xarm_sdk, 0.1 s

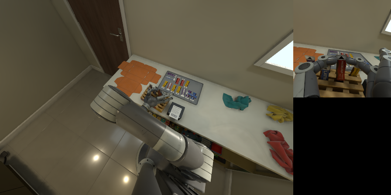R 462 275 982, 98 -22 -2, -21 -96 16, 23, tips 0 -26 158, 30 113 166, 0 20 160, -30 113 166. Base. Camera 1 185 1659, 45 21 -87, 41 -91 0
arm.set_servo_cartesian([462.2, 274.7, 981.8, 96.3, -80.6, 71.1])
arm.set_gripper_position(128)
arm.move_thumb(0.0, -26.0, 157.8)
arm.move_index(30.3, 113.1, 166.3)
arm.move_middle(0.0, 20.3, 159.9)
arm.move_ring(-30.3, 113.3, 166.1)
base.move(0.0, 0.0, 0.0)

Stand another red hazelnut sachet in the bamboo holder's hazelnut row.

arm.set_servo_cartesian([464.2, 274.2, 975.7, 95.4, -80.4, 72.3])
arm.set_gripper_position(44)
arm.move_thumb(0.0, -24.6, 157.3)
arm.move_index(30.3, 113.0, 166.3)
arm.move_middle(0.0, 17.6, 158.9)
arm.move_ring(-30.3, 113.6, 166.0)
base.move(-0.1, 0.0, 0.0)
